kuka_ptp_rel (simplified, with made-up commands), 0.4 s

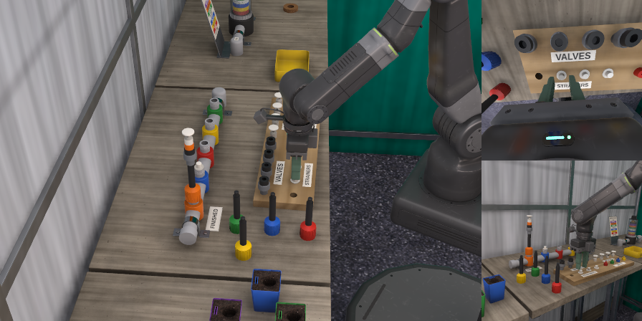R joints -50 27 101 0 52 24, 369 267 55, 0 0 -100, 45 -89 0, 29. Torso joints 404. Base. Camera -189 1369 1063, 43 -66 -62, -84 -53 -1

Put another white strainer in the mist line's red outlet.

PTP_REL {A1 -0.05, A2 2.00, A3 1.07, A4 -0.01, A5 -3.07, A6 0.06}
